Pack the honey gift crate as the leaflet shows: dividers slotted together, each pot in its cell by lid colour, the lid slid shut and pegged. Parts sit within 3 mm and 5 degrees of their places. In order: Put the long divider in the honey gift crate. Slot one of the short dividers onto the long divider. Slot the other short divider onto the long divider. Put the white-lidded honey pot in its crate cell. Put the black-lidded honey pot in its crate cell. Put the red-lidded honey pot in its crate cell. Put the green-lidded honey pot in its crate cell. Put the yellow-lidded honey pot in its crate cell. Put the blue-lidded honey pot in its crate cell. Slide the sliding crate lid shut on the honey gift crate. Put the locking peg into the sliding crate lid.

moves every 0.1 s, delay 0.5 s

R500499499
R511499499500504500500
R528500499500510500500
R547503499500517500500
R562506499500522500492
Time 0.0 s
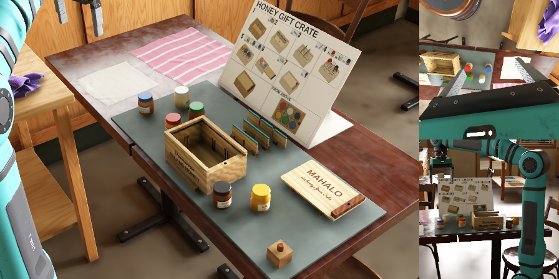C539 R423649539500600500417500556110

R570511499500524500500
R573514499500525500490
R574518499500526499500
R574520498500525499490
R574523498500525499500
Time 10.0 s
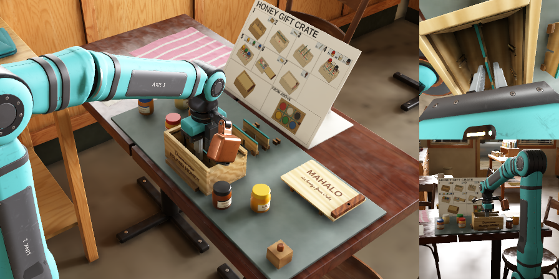C539 R499724506500600500580500560020

R531459518
R544481525
R552504530
R555520531
R552533529
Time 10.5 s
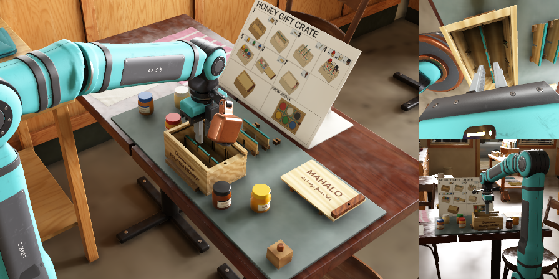C539 R500704506501600500580499560020

R546540526500501500500
R535543519
R524540513
R512528507
hold
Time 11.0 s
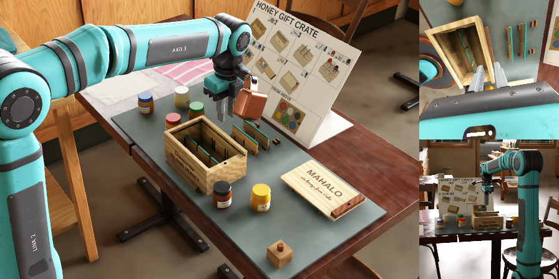C539 R518700517500600500580500560023

R501504501
hold
hold
R500511499
R499522499
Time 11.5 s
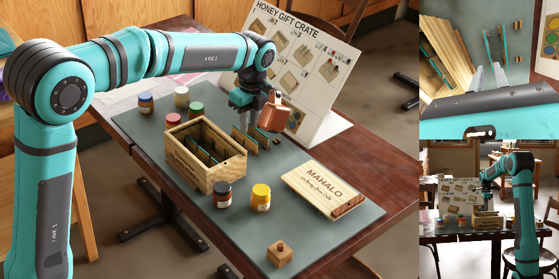C539 R529715523499600500580501560023

R499528499
R499525500
R499516500
hold
R499502499
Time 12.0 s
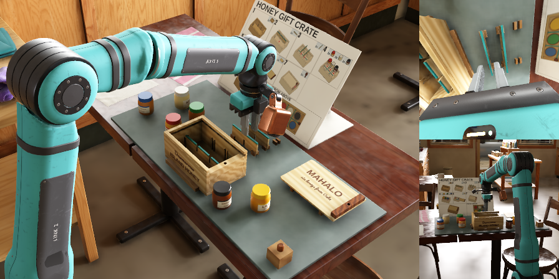C539 R530719523500600500580500560023

R499499499500500500477
hold
hold
hold
hold
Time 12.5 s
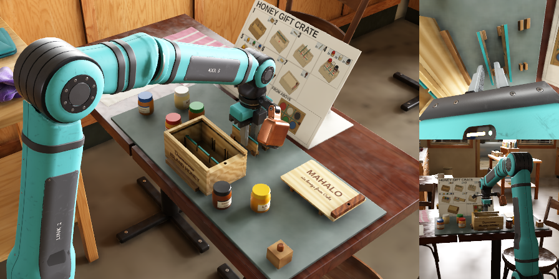C539 R530726523500600500580500560023

hold
R499486499
R499473499500499500500
R499462499500494500500
R498459498500488500500
R496462497500482500500
R494466495500478500500
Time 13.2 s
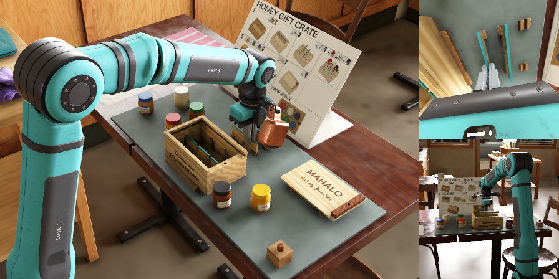C539 R530726523500600500580500560003

R491470493500476500500
R489473491500476500500
R487476489500476500500
R485477487500476500500
R484479486500475500500
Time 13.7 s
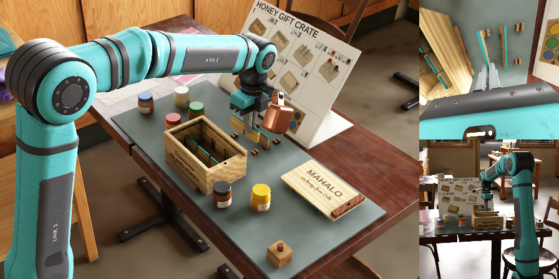C539 R530712523500600500572500569003

R482481485500475500500
R482484484500475500500
R481486483500475500500
R481489483500475500500
R481490483500476500500
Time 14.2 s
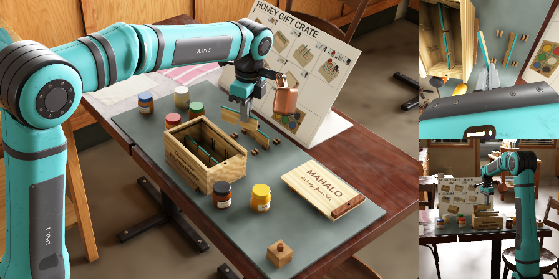C539 R525702519500600500545500589003

R481493483500476500500
R481495484500476500500
R482498485500475500500
R483500485500475500500
R485503486500475500500
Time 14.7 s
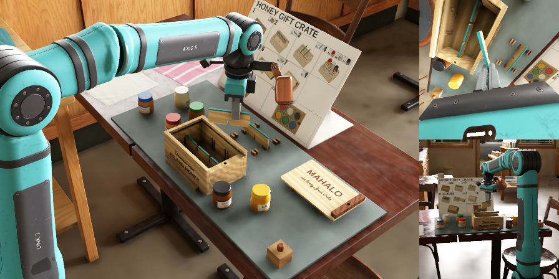C539 R518697513500600499512500599003

R486505488500475500500
R488508490500475500500
R490510492500476500500
R493512494500478500500
R496512496501480500500
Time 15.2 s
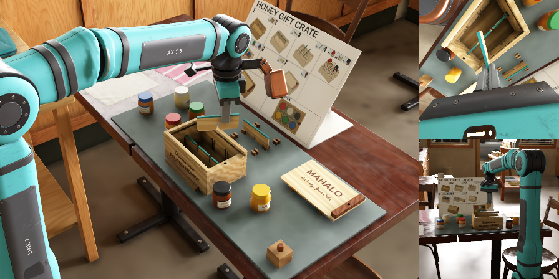C539 R511696507500600499479501598003

R497508497501486500500
hold
R499501499
hold
hold
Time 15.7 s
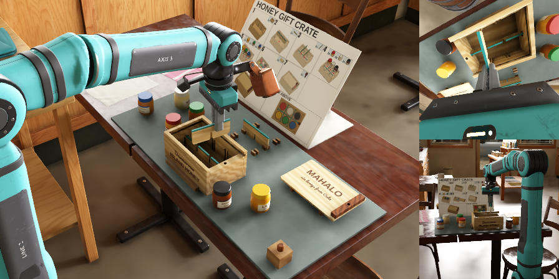C539 R507700504500600499448501586003

R499503499
R499508499
R499518499
R499527500
R499532500
R499533500
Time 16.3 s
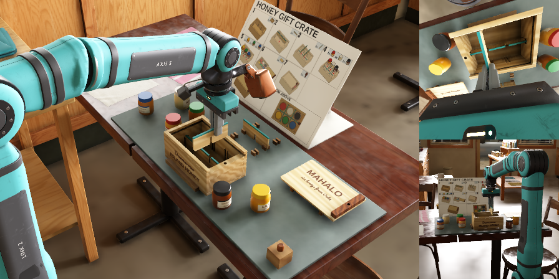C539 R507702503500600500440500580003

R500530499
R499527499
R500523499
R499520499
R499516499
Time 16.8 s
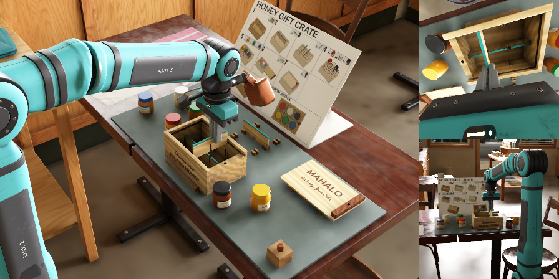C539 R507709503500600500440500580003

R499512499
hold
hold
hold
hold
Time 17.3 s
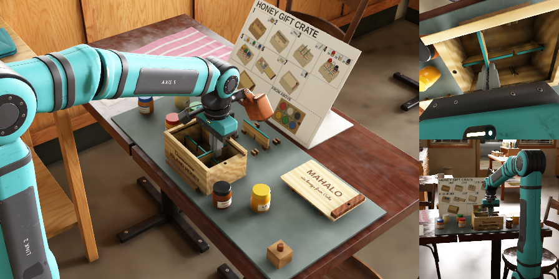C539 R507720503500600500440500580003

hold
R500500500500500500517
hold
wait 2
R499490499
R499475499
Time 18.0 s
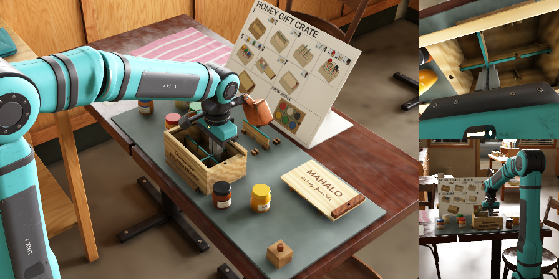C539 R507724503500600500440500580003

R499456500
R499440500
R500440501500505500500
R502452501500513500500
R505469504500520500500
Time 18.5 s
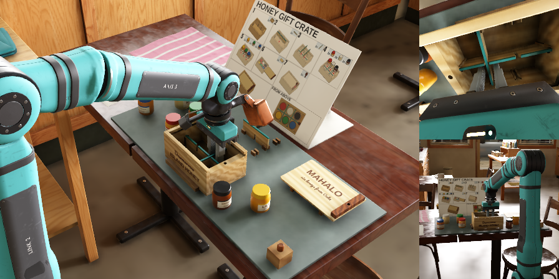C539 R507724503500600500440500580020

R508481507500524500500
R511487510500526500500
R515491512500526500500
R518494515500527500500
R520497517500526500500
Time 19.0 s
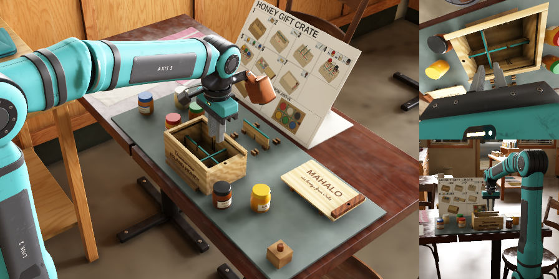C539 R507703503500600500446500584020

R522500519500526500503
R524503521500526500500
R525505522500526500500
R526507522500526500500
R526509522500526500500
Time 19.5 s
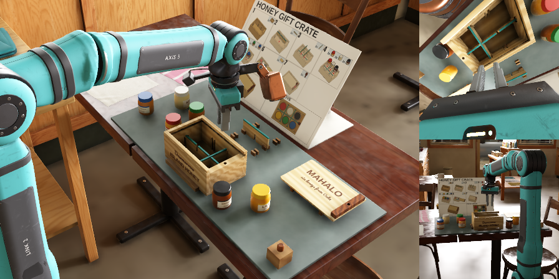C539 R512699507500600500475500597020

R525511522500526500500
R525513521500527500500
R523515520500527500500
R522516519500526500500
R520517517500526500500
